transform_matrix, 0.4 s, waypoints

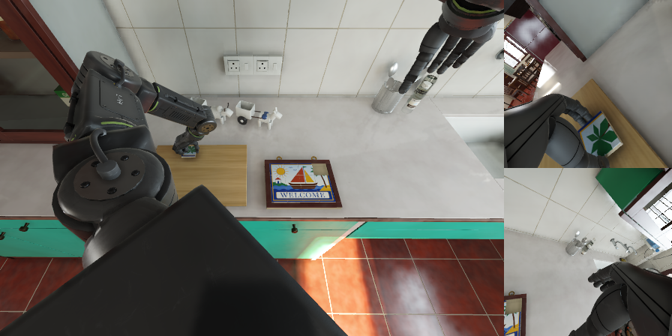R 529 93 467, 0 0 -100, 100 0 0, 81, tips 13 -10 103, 18 89 104, 3 90 105, -11 90 102, -24 88 86. L 281 605 31, 0 1 -100, 73 -68 -1, 52, tips 13 -7 104, 20 -72 105, 5 -72 106, -8 -34 52, -18 -33 47. Base. Head 46 55. Camera 104 55 658, 40 41 -82, 72 -70 0
right matrix: 0.001 1.000 -0.002 0.529 1.000 -0.001 -0.002 0.093 -0.002 -0.002 -1.000 0.467; gripper: 0.081; thumb: 0.013 -0.010 0.103; index: 0.018 0.089 0.104; middle: 0.003 0.090 0.105; ring: -0.011 0.090 0.102; little: -0.024 0.088 0.086
left matrix: 0.680 0.733 -0.005 0.281 0.733 -0.680 0.007 0.605 0.002 -0.008 -1.000 0.031; gripper: 0.052; thumb: 0.013 -0.007 0.104; index: 0.020 -0.072 0.105; middle: 0.005 -0.072 0.106; ring: -0.008 -0.034 0.052; little: -0.018 -0.033 0.047
base: 0.000 0.000 0.000
head: 0.802 0.960

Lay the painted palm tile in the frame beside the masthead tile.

right matrix: 0.001 1.000 -0.001 0.529 1.000 -0.001 -0.001 0.093 -0.001 -0.001 -1.000 0.467
left matrix: 0.942 0.335 0.013 0.325 0.335 -0.941 -0.054 0.575 -0.005 0.055 -0.998 0.045; gripper: 0.037; thumb: 0.013 -0.012 0.104; index: 0.020 -0.069 0.105; middle: 0.005 -0.069 0.105; ring: -0.009 -0.035 0.050; little: -0.018 -0.034 0.046
